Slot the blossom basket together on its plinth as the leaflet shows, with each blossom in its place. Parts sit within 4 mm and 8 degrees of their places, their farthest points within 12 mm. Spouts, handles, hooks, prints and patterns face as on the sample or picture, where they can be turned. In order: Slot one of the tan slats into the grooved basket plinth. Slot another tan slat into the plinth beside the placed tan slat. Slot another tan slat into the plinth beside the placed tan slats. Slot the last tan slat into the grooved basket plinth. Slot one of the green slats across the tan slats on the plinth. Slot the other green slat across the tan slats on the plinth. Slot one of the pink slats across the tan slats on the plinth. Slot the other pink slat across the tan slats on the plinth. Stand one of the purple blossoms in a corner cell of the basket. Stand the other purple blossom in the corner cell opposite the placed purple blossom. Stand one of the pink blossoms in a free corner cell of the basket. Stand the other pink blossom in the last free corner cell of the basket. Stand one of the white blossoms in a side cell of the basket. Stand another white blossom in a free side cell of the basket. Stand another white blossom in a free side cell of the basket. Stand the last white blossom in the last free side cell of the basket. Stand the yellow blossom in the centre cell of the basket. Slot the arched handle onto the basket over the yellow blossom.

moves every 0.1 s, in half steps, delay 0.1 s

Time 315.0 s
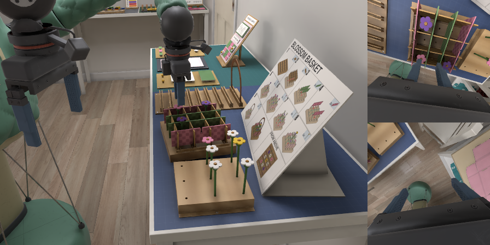C530 R441568369500600500475500403110e323490328 L492598456500600500519500402036e460514578

L540484405500506500500e523518394
L538486405498506501500e520522393
L538486405497508499500e517526390
L537492408499508498500e513532392
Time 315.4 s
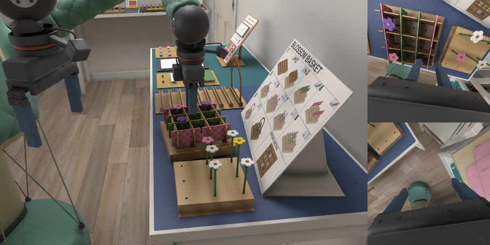C530 R441568369500600500475500403110e323489328 L500595436499600500515500401036e463515558

L538500410499506498500e512536388
L530512424499504498500
L521528449499504498500
L511530474
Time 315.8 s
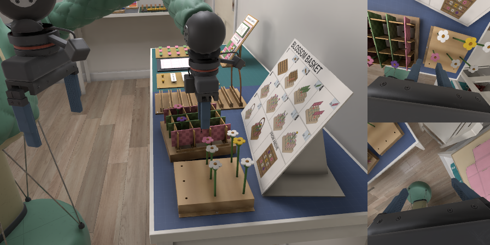C530 R441568369500600500475500403110e323489328 L507597419500600501511501401036e465520539

L504524494
L499510503
hold
hold
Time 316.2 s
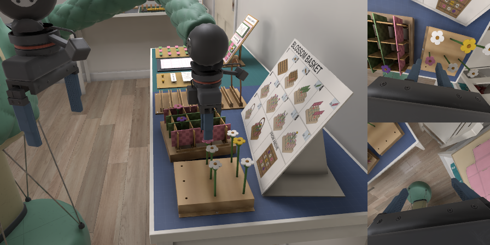C530 R441568369500600500475500403110e323489328 L508602417500600500510500400036e466524535

hold
hold
L501510502
L503524501
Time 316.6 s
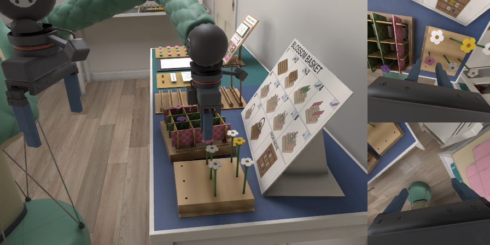C530 R441568369500600500475500403110e323489328 L508602416500600500510500400036e466524535

L503528501e507526480
L500524500e505522481
L498510501
hold
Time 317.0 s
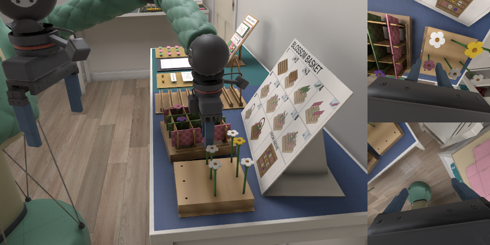C530 R441568369500600500475500403110e323489328 L509608416500600500510500400036e467526534

hold
L499498503500500500497
L499498503500500500496
hold
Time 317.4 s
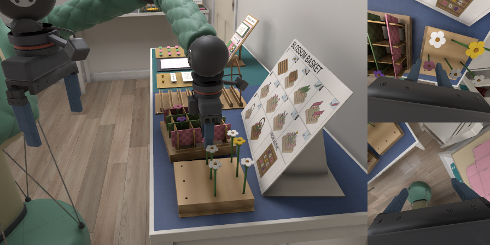C530 R441568369500600500475500403110e323489328 L509608416500600500510500400036e467526534

hold
L499496503498500501497
hold
L499496503500500500497
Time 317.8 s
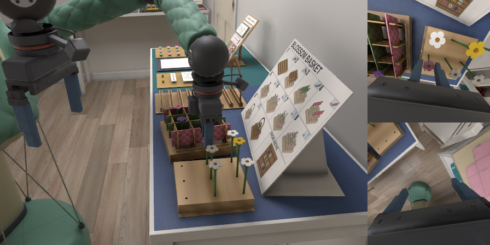C530 R441568369500600500475500403110e323489328 L509608416500600500510500400029e467527534

hold
L497496503500500500497
hold
L499498503
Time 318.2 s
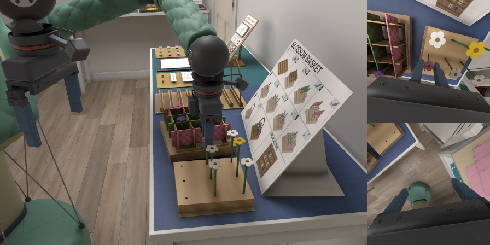C530 R441568369500600500475500403110e323489328 L509608416500600500510500400026e467527534

hold
L498498501500500500497
L499498503500500500496
L499498503500500500508
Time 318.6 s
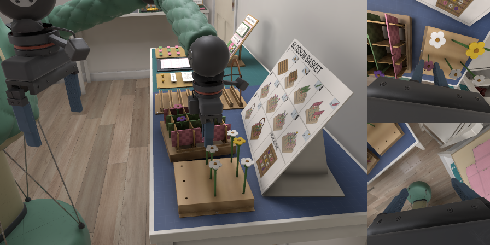C530 R441568369500600500475500403110e323489328 L509608416500600500510500400024e467527534

hold
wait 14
L499482503
L499466503
L497450503
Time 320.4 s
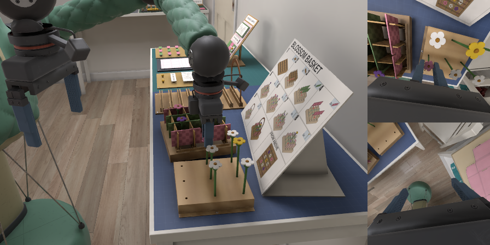C530 R441568369500600500475500403110e323489328 L509607416500600500510500400023e467527534

L498442505e492484490
L502426521500498500500e490474502
L507412540499496498500e489468521
L513418572500492500500e494474550
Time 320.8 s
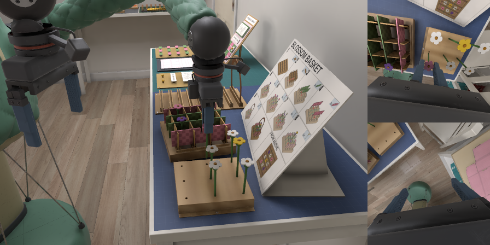C530 R441568369500600500475500403110e323489328 L509596417500600500510500401023e465521535

L518436596500490500500e496482566
L523452607500490500500e498488576
L521464602500490500500e497494570
L517492586501492502500e500506556
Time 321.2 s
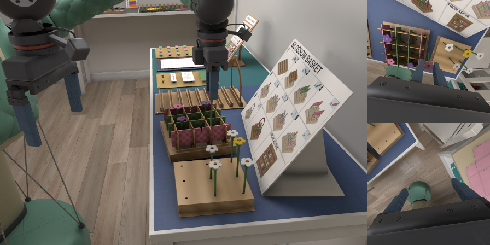C530 R441568369500600500475500403110e323489328 L513582434500600500516499401023e463514551

L512522562501494502500
L508552536
L502564516
L498554505e515528488
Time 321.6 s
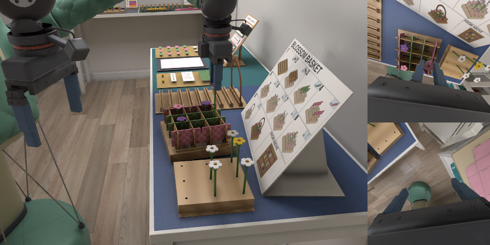C530 R441568369500600500474500403110e323490328 L516586447500600500521500402023e463515562

L499530503e509518486
L496508501499500498500
hold
hold
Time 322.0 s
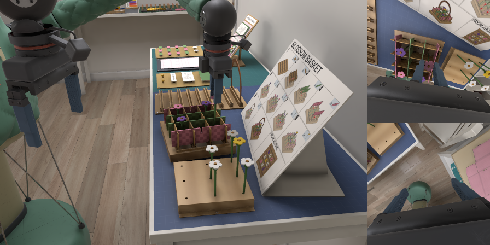C530 R441568369500600500475500403110e323490328 L516594448500600500521500402023e464518563

hold
hold
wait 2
L499508503
L498520501500498500500
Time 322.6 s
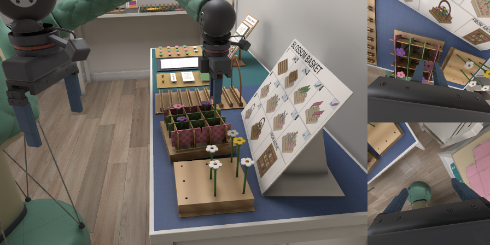C530 R441568369500600500475500403110e323490328 L516594448500600500521500402023e464518563

L498530501
L498532501
L499530503
L499522503
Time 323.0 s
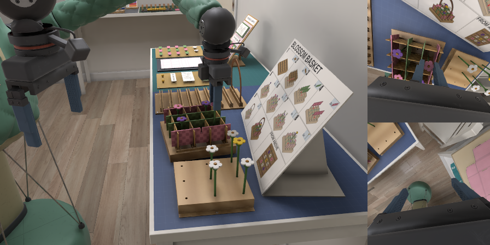C530 R441568369500600500475500403110e323490328 L516600448500600500521500402023e465521562

L499518503
L497520503e508516486
L497520503
L499518503
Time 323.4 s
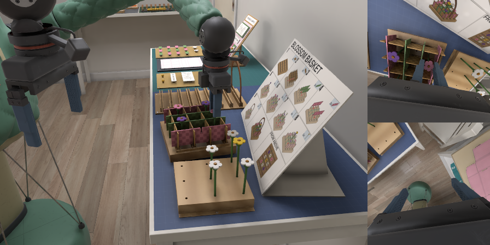C530 R441568369500600500475500403110e323490328 L516605448500600500521500402023e466523562

L499510503
hold
hold
hold
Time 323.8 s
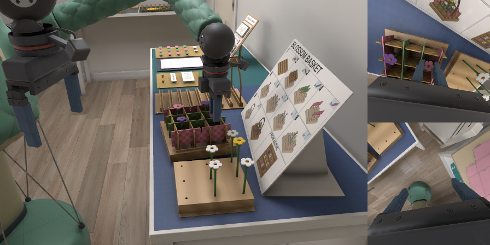C530 R441568369500600500475500403110e323490328 L516608448500600500521500402023e467524562

L498498501500500500513
hold
hold
L499496503
hold
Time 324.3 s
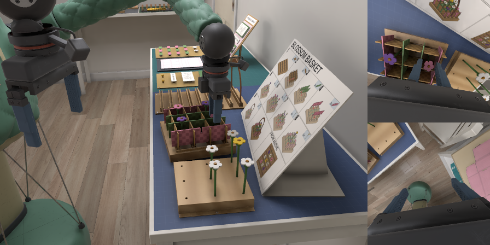C530 R441568369500600500475500403110e323490328 L516608448500600500521500402036e467524562

hold
L499488503
L498472501
L496454484500502500503
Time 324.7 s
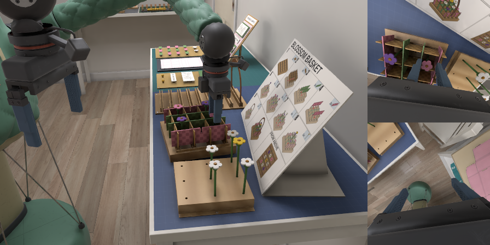C530 R441568369500600500475500403110e323490328 L516607448500600500521500402036e467524562

L492444458500504500500e499488449
L489448427500506500500e499490421
L486458404499506498500e502500400
L484472394500508500500e502512390
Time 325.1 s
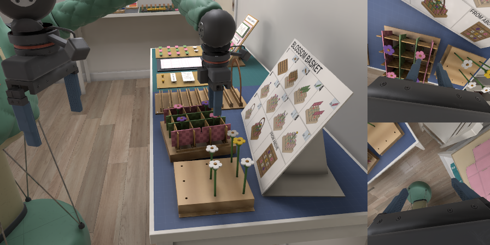C530 R441568369500600500475500403110e323489328 L515598439500600500519500402039e466520555

L485474390500508500500e499516382
L483478391500508500500e495520379
L483484391499508498500e492526383
L485500407497508499500e493530395
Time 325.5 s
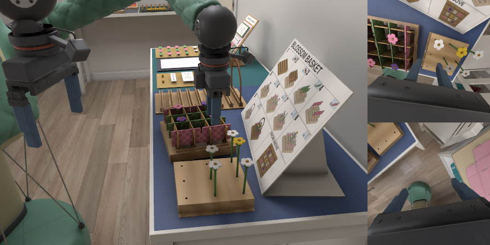C530 R441568369500600500475500403110e323489328 L512593417499600501514501401039e465520534

L490520435
L495528465
L497524488
L498514501
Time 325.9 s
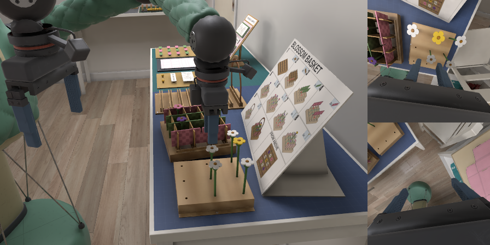C530 R441568369500600500475500403110e323489328 L510596402500600500510500401039e463524520

hold
hold
L496496501500502500500
hold
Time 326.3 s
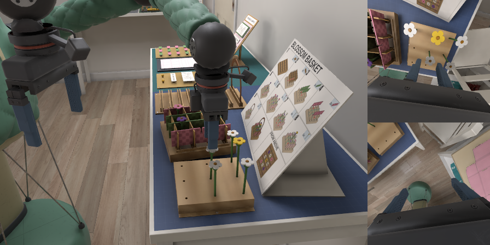C530 R441568369500600500475500403110e323489328 L510598402500600500510500401039e464526520

L499498503
L501504502
L503516501
L503526501
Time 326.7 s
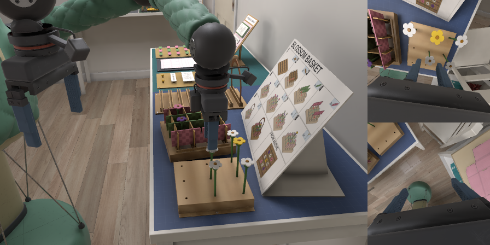C530 R441568369500600500475500403110e323489328 L510599401500600500509500400039e464526519

L501526502
L499518503
hold
hold
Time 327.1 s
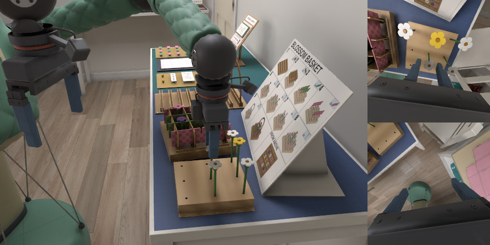C530 R441568369500600500475500403110e323489328 L510604401500600500510500400039e465529519

L498496501500500500497
hold
L499498503500500500497
hold
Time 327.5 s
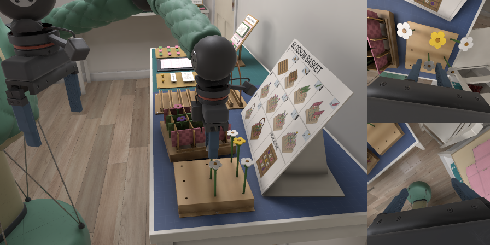C530 R441568369500600500475500403110e323489328 L510604401500600500509500400036e465529519

L499496503499500498497
hold
L497496503500500500497
hold
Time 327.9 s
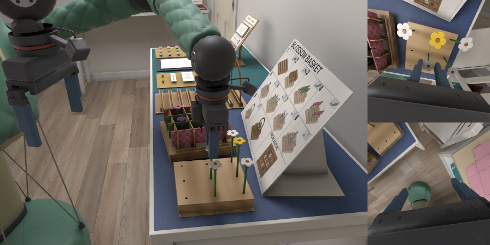C530 R441568369500600500475500403110e323489328 L510604401500600500509500400030e465529519

L499496503500500500497
hold
hold
hold
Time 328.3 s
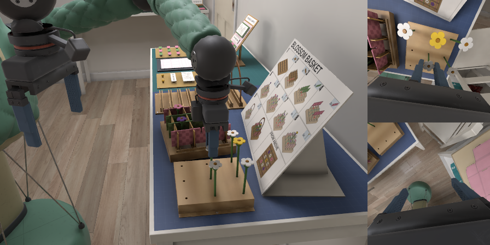C530 R441568369500600500475500403110e323489328 L510604401500600500509500400026e465529519

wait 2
L497498503500500500497
L497498503500500500496
L499498503500500500509
L499498503500500500497
hold
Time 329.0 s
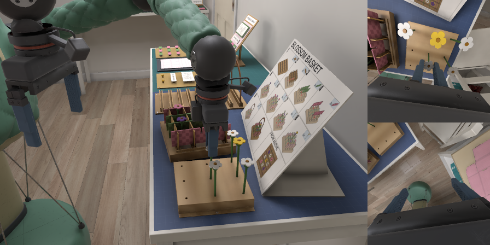C530 R441568369500600500475500403110e323489328 L510604401500600500509500400024e465529519

hold
L499496503500500500509
L499496503500500500497
hold
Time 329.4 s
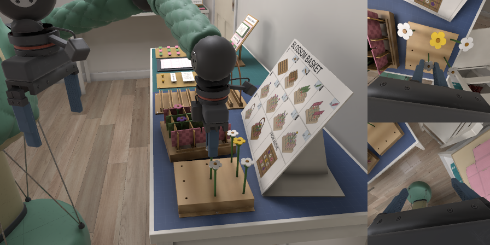C530 R441568369500600500475500403110e323489328 L510604401500600500509500400023e465529519

hold
L499496503500500500509
L499496503500500500497
L496496501500500500496
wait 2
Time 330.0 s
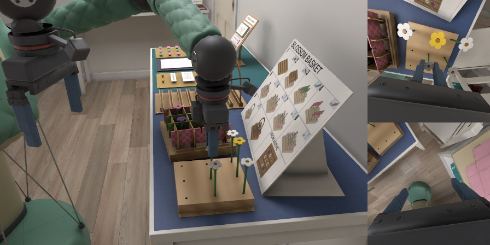C530 R441568369500600500475500403110e323489328 L510604401500600500509500400021e465529519

hold
hold
L499498503497500499496
L499498503497500499509e500508483
Le499508481
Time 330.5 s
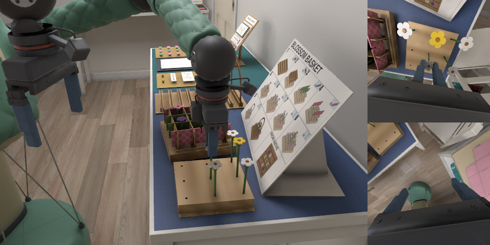C530 R441568369500600500475500403110e323489328 L510604401500600500509500400019e465529519

L499496503500500500497
L499496503500500500509
hold
hold
hold
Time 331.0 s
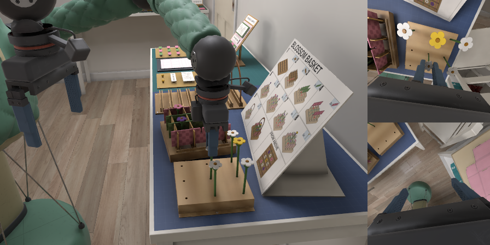C530 R441568369500600500475500403110e323489328 L510604401500600500509500400019e464528519

hold
L499482503
L499466503
L497450503
L495442510500498500509
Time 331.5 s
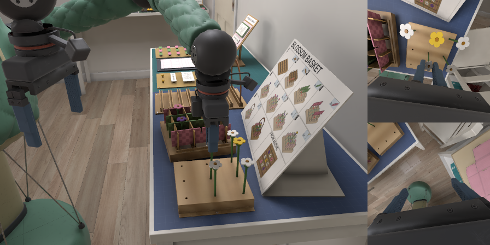C530 R441568369500600500475500403110e323489328 L510600401500600500509500400019e464527519

L494430533e494476513
L491422559500498500500e495464541
L486432589500496500500e499464574
L482448608500494500500e502472592
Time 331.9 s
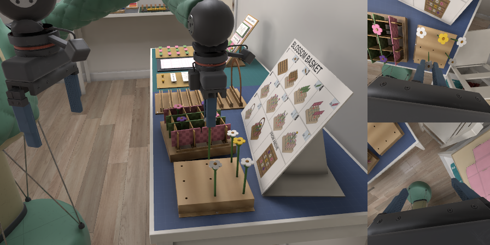C530 R441568369500600500475500403110e323489328 L509587409501600500511500401019e463520526

L480464619501494502500e502478603
L480472619501494502500e498484600
L480474619501494502500e495486603
L479474620501494502500e491488602
